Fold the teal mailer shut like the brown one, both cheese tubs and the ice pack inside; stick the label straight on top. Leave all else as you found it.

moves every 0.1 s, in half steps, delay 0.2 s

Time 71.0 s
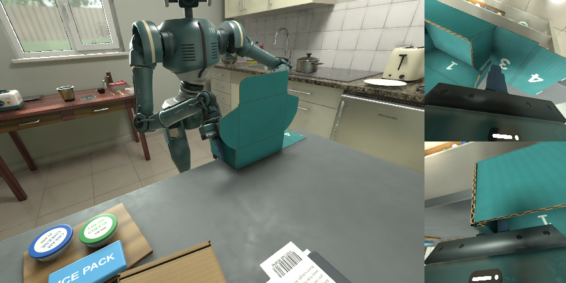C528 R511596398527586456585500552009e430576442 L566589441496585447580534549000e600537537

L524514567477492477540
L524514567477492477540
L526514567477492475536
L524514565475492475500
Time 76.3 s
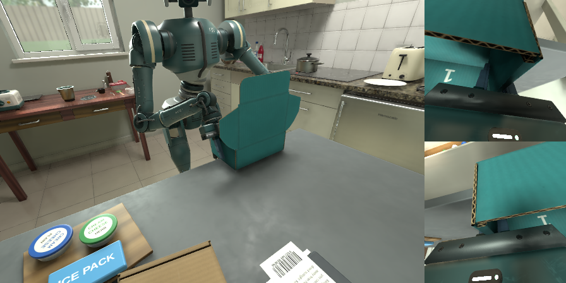C528 R512596397527586457586499551009e430576442 L561592423530585456586496550022e583557511

L512500500504498494490
L510500500
hold
L506502498502498494496
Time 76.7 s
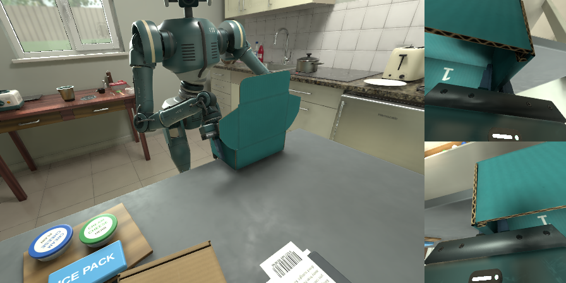C528 R512596397527586457586499551009e430575442 L562591423530585456586496551012e584557511

L506502498502498494500
hold
L504504498
L506516500502498496497
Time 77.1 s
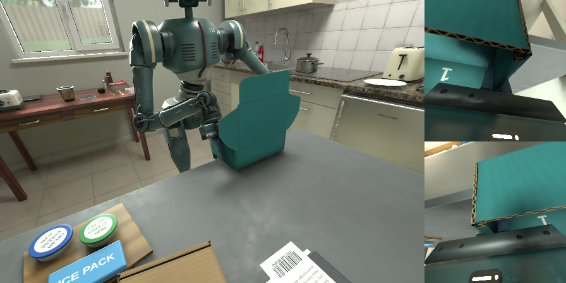C528 R512596397527586456586499551009e430576442 L562591423531584456586495551010e584557511

L506528500
L506536500
L506542500
L506544502
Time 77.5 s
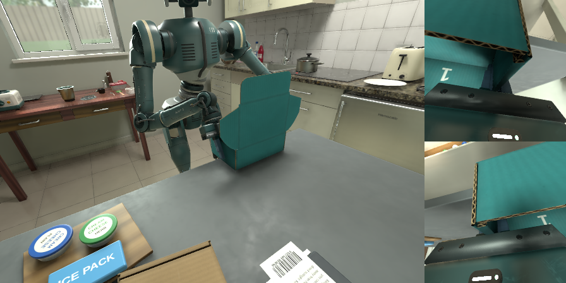C528 R512596397526586457586500551009e430575442 L562593423530584454586497551011e583557512

L506540502508496492510
hold
L504534502506498494500
L504534498502498496500
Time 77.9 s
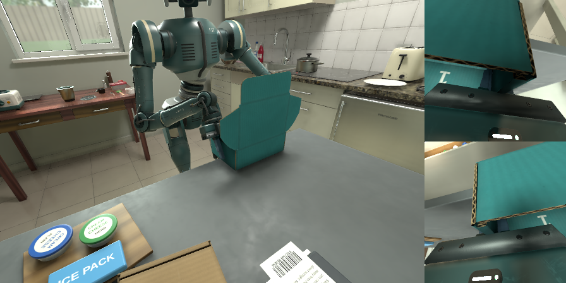C528 R512596397526586456586500551009e430575442 L563595424531585457586495551021e583558512

L504536496
L504536496498498496492
hold
hold
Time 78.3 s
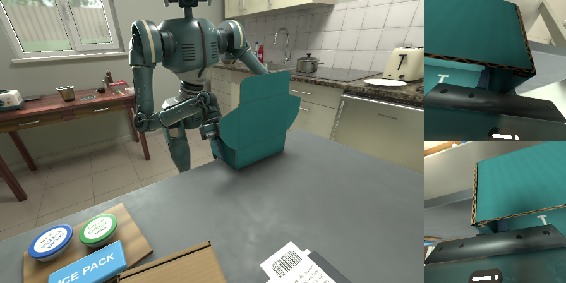C528 R512596397527586456586500551009e430575442 L563595424531585458586494551016e583558512

hold
hold
L506536496
L506538496
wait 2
R500516498500498500519
R498500498
R498460500
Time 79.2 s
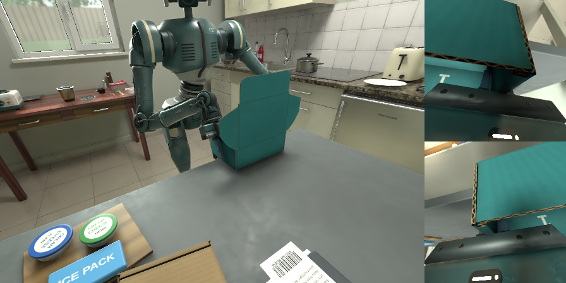C528 R512596397527586456586500551009e430576442 L562595424530586458586495550014e583558512

R498418502e519488472 L508534496498496494500
R500396504502498500500 L504520496494496500500
R498400502504500502540 L504504494490496504500
R492424500508500502540 L504502496
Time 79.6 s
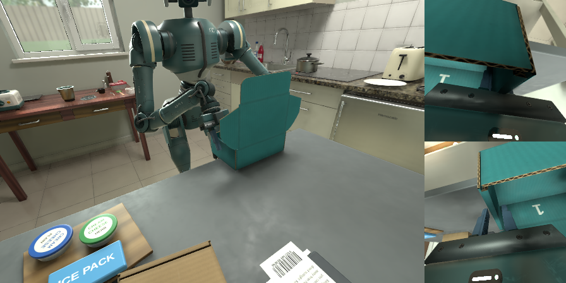C528 R511581398527586457586499552028e434574437 L562595424528586458586497551013e583558512

R484450498510500502540 L502504498492498498500
R486460496510498502540e480450420
R482464496510498504540e449420381
R460470485514500508540e442422403 L502506500498500498494
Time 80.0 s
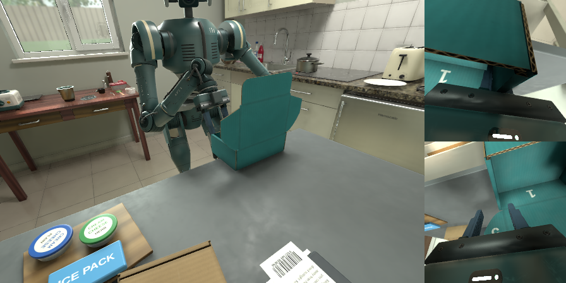C528 R509567398526589462585497552064e438568426 L562595423527585455586500552013e583558513

R433474474522500509537e431436438
R413476466526500509500e413436454 L500506490
R405480462526500509500e401430464 L501508468
R403482460526500511500e397422472 L501508450498498500500
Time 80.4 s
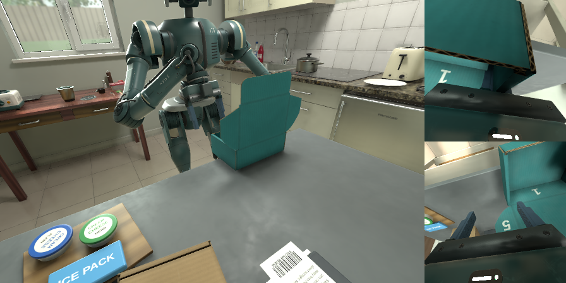C528 R495560393521594475585495552100e423552410 L562595423527585455586500552009e583558513

R403484460528500511500e396416482 L499506444498498500497
R423486468522500507500e420430492 L497506444498498498500
R462492485512500502500e460466499 L497506446
R492500498 L499506446
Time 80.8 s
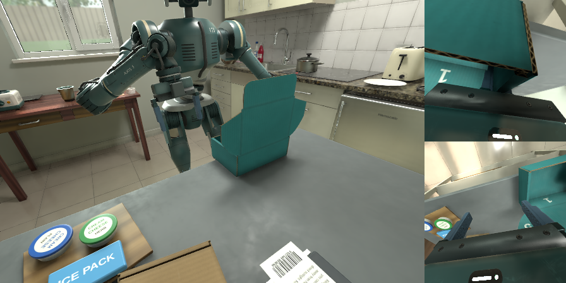C528 R475556385515599492586491551110e402535405 L562595412527585455585500552010e580558504

L501508444
L499508454498498498518
L499508474
hold
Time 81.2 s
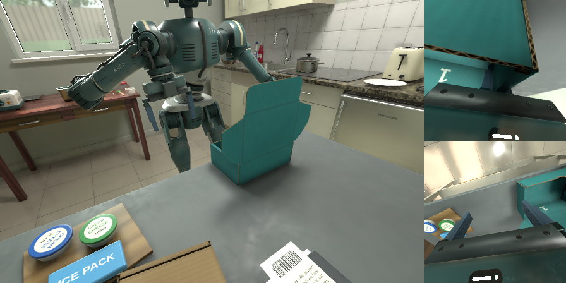C528 R474556385515599494586490551110e401534406 L562594402528585455585500552012e576556495

hold
hold
hold
L500492500
L496460508
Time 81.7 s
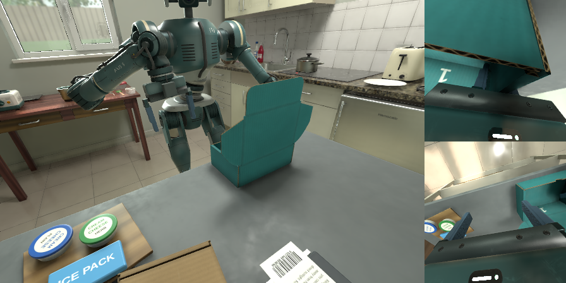C528 R474556385515599494586490551110e401534406 L562595401528585455585499553028e575557494

L490430514e516480494
L488418516
L490420516
L490422516
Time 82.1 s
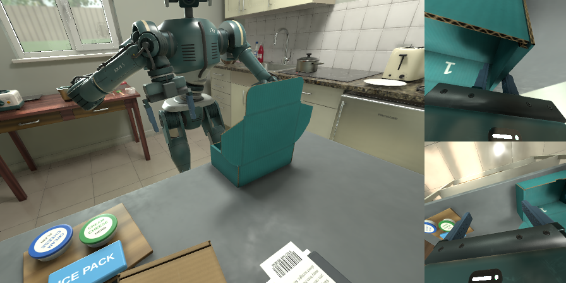C528 R474556384515599494586490551110e401534406 L561584403529585455585499553028e578553493

L492438514
L496468506
hold
L500500500
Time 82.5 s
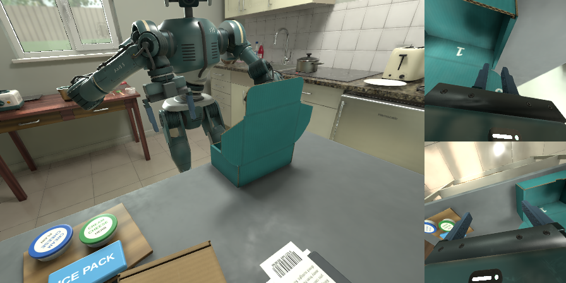C528 R474556384515599494586490551110e401534406 L559570406529584455585499553028e579550491

hold
B500498500
B502493500
B504485501
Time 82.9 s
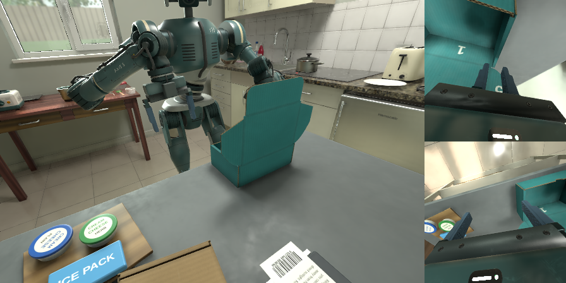C528 R474556384515599494586490551110e400534405 L559569406529585455585499553028e579550491

B507477501
B508472501
B508470502
B507472502
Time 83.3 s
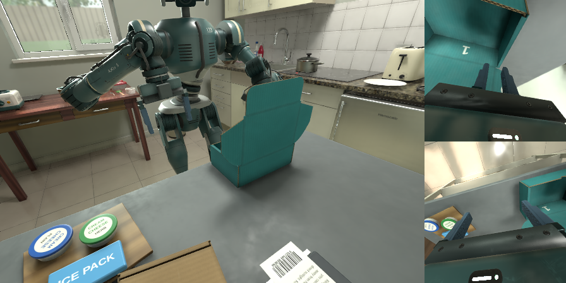C528 R469556379515599494585490551110e395534398 L554569400529585455585499553028e573550484

B506477501
R500500500 B504484500
hold
hold
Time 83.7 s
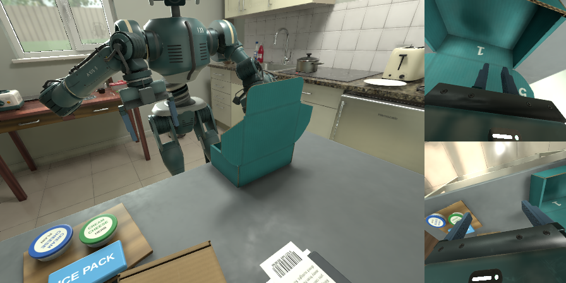C528 R462556370515599494585490551110e387534391 L546569392529585455585499553028e566550477

hold
hold
hold
hold
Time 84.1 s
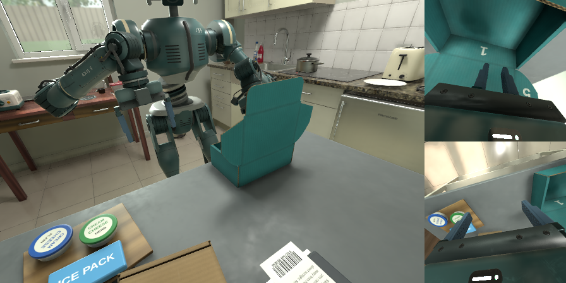C528 R461556370515599494585490551110e387534391 L546569392529585455585499553028e566550477

hold
R473498469500500504500e474468499 L516492516500516500504
R443498441498500508500e452440501 L529482533502532500500
R434496430496500510500e454448505 L535478541502538500500
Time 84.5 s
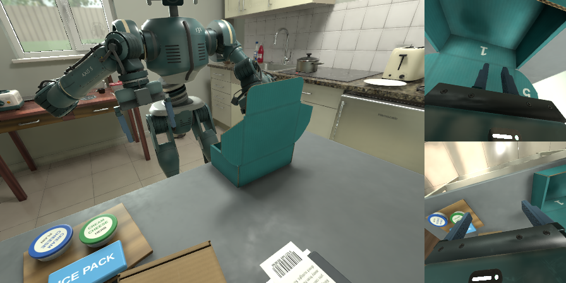C528 R461556369515599494585490552110e385532390 L546569392528585455586499552028e567550479

R434496428498500510500 L535480541502538500500
R434496428498500510500 L535480539502538500500
R434496428496500508500 L535480539502538500500
R436494430496500508500 L533480541500538502500
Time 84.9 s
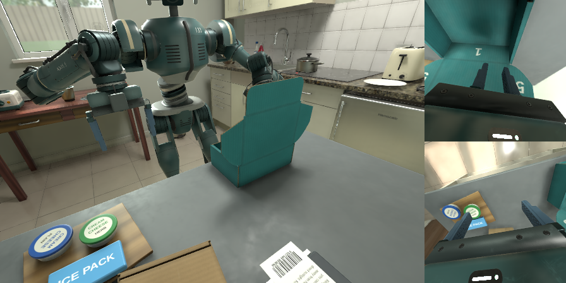C528 R446555354507599493586497552110e378523391 L553565401515585450597499526032e578545493

R436494428496500510500 L535480539502538502500
R436496428498498510500 L535480539502538500500
R440498435498498510500 L535480539502538500500
R463498461 L533480539502538500500
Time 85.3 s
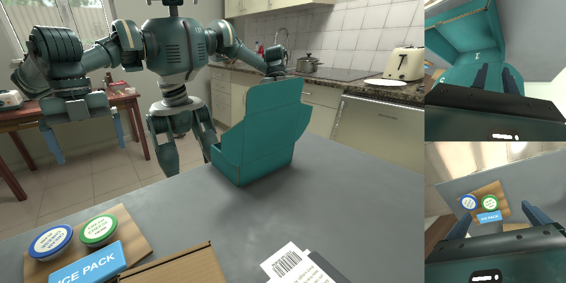C528 R432554338501600490585504552110e377521391 L561560409499586449600499497032e585539506

R488500488 L535478537502538500500
R500500498498502502500 L539476531502538500500
L540472519502538500500
L536472495502538500500
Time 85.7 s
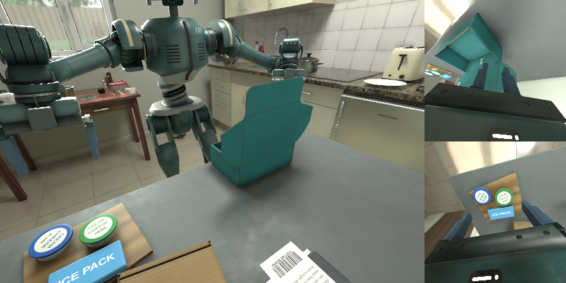C528 R425554331498599490585507553110e378520391 L569555418484586452595500469032e588533514

L531472473500538500500
L523476459500538500500
L517478452502536500500
L517478448502536500500
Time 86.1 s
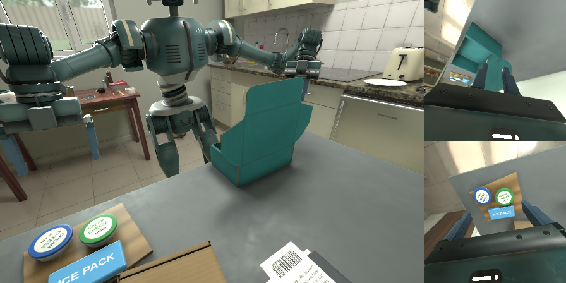C528 R425554331497599489585508552110e378520391 L576549415471586459582501443032e589530505

L515480448502538500500
L515480450502538500500
L515480452500534500500
L511488470500520498500
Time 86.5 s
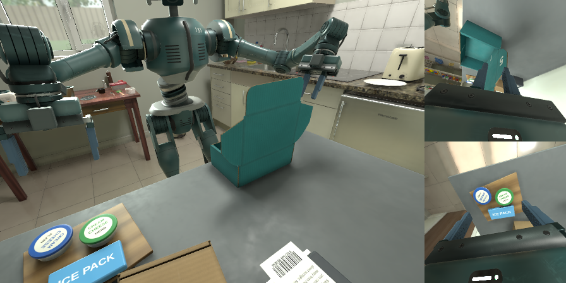C528 R425554331497599489585508552110e378520391 L580545404460587471562503422032e586524486

L504498492500506498500
hold
hold
hold
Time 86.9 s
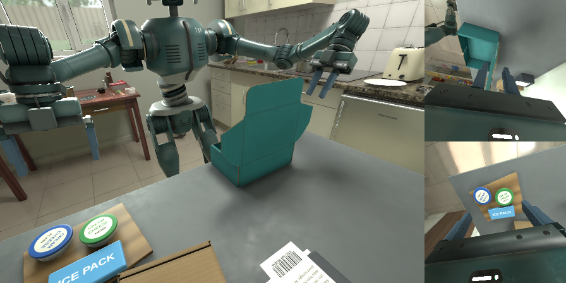C528 R425554331497599489585508552110e378520391 L581542399456587476552503414032e584521480

hold
L500498502
hold
hold
hold
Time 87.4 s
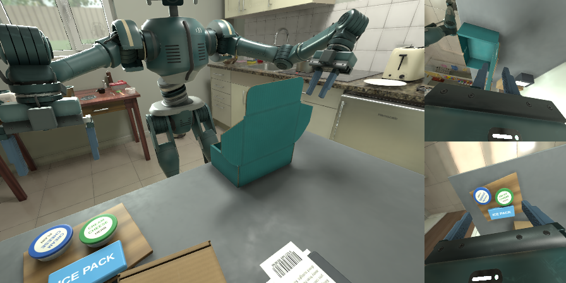C528 R425554331497599489585508552110e378520391 L581542399457587476552502415032e584521480

R486526488500484498488
R473552475500470498500
R467564471498464498500
R469562471498464498500
R469562471498464498500
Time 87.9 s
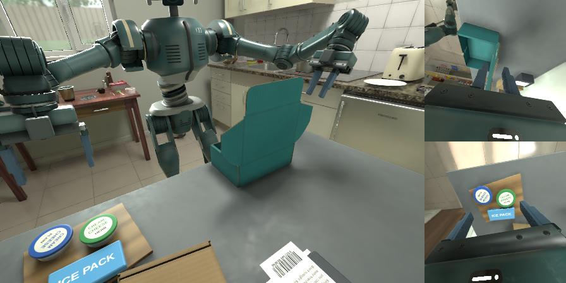C528 R421561328500599489577507564098e375521393 L581542399457587476552502415032e584521480

R469562471498466496500
R469562471500468496500
R471558471498470498500
R480536484498482500500
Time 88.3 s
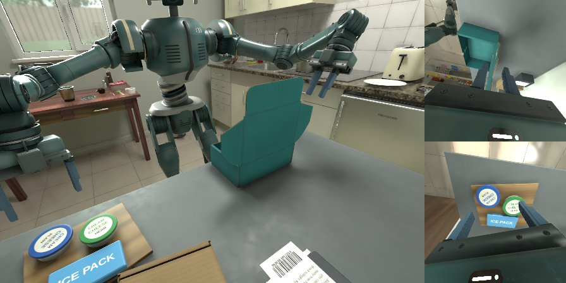C528 R414575322506599489557506582098e375524394 L581542399457587476552502415032e584521480

R494512496
hold
R500500500500500500500
hold
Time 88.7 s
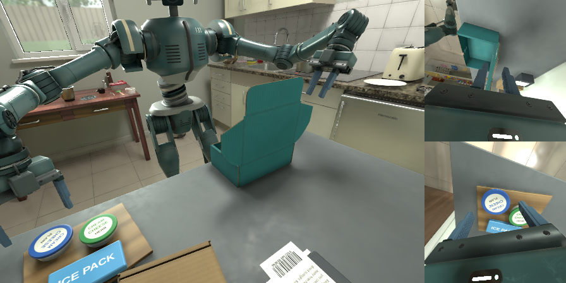C528 R411582319507599489548506588098e376525393 L581542399457587476552502415032e584521480

hold
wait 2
R502498500
hold
hold
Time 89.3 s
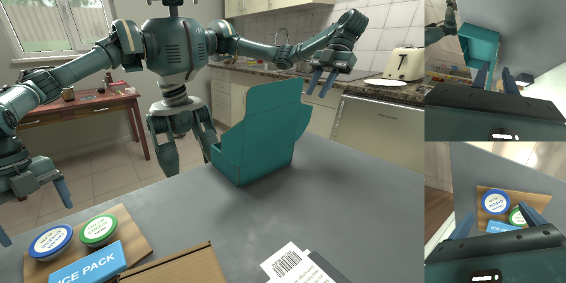C528 R411582319507599489548506588098e376525393 L581542399457587476552502415032e584521480

hold
R506522494500500500496
R510544488
R506554492500500500496
R502550496
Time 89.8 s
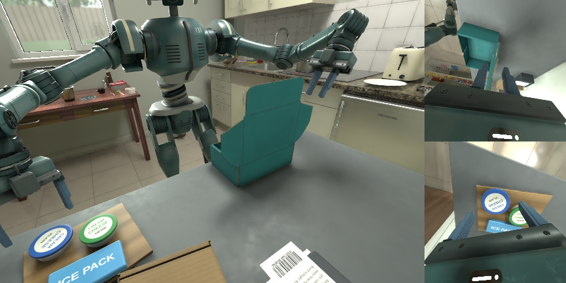C528 R412585318508599489548506588094e379527393 L581542400457587476552502415032e584521480

R500542500
R500532500
R500518500
hold
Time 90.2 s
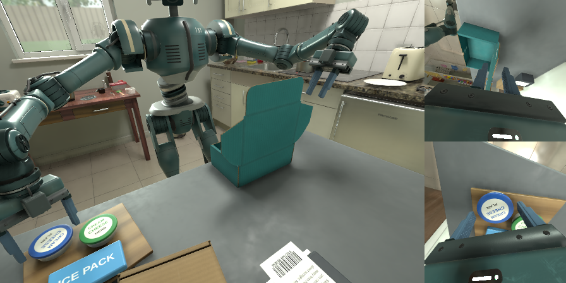C528 R413595317508599489548506588091e381531393 L581542399457587476552502415032e584521480

hold
R500498500500500500496
hold
R500500500500500500496
